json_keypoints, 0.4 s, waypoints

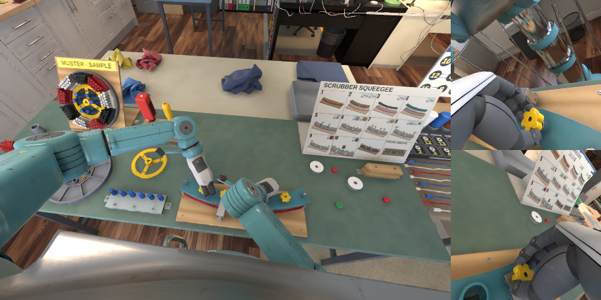R 336 -78 92, 2 -2 -100, 66 -75 3, 20, tips 15 29 124, 24 61 125, 6 66 125. L 345 116 90, -3 -3 -100, 72 69 -4, 19, tips 14 -31 123, 24 -68 125, 6 -63 124. Base. Camera 98 10 681, 57 8 -82, 14 -99 0
{"right": {"points": [333.4, -75.0, 211.4, 322.9, -62.9, 90.9, 348.9, -92.7, 92.1], "thumb": [14.5, 29.1, 123.7], "index": [24.3, 60.9, 124.5], "middle": [6.3, 66.4, 125.0]}, "left": {"points": [348.7, 119.9, 210.3, 359.8, 129.6, 89.5, 331.2, 102.4, 91.2], "thumb": [14.0, -30.7, 123.1], "index": [24.3, -67.6, 125.2], "middle": [6.3, -62.8, 123.6]}, "base": [0.0, 0.0, 0.000]}

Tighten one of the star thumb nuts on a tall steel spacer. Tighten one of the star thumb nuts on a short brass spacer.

{"right": {"points": [331.8, -76.8, 211.4, 319.4, -62.8, 90.7, 349.1, -97.5, 92.3], "thumb": [14.6, 27.2, 123.9], "index": [24.5, 64.1, 124.6], "middle": [6.5, 70.7, 125.1]}, "left": {"points": [343.5, 119.9, 210.5, 357.3, 132.0, 89.8, 324.2, 101.3, 91.4], "thumb": [14.5, -28.3, 123.3], "index": [24.0, -72.0, 125.3], "middle": [6.0, -66.3, 123.5]}, "base": [0.1, 0.0, 0.000]}
